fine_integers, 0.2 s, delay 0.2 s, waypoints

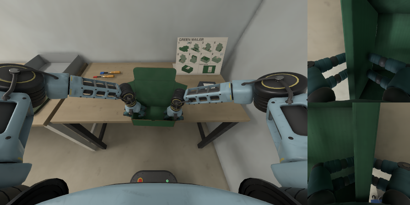R 457 -118 6, 3 2 -100, -3 -100 -2, 4, tips 19 -6 107, 19 14 107, -19 14 107, -19 -6 108. L 468 108 36, 5 -9 -99, -5 -99 9, 31, tips 19 24 110, 19 -24 110, -19 -24 110, -19 22 109. Base. Head 0 52. Camera 127 1 603, 62 0 -79, 0 -100 0
45734,-11839,637,-31239,498,-430,396,1858,-594,10698,1857,1421,10679,-1857,1402,10728,-1857,-603,10765,46837,10764,3584,30473,-699,790,3131,1857,2368,11026,1857,-2383,11020,-1857,-2380,11048,-1857,2247,10938,0,0,0,-15,9072

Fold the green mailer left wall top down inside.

45751,-11836,237,-31228,437,-464,0,1858,-151,10324,1857,532,10086,-1857,570,10130,-1857,344,9982,46838,11364,1984,31345,-681,632,2729,1857,2219,10927,1857,-2166,10910,-1857,-2176,10920,-1857,2226,10871,-5,-9,-4,-17,9068
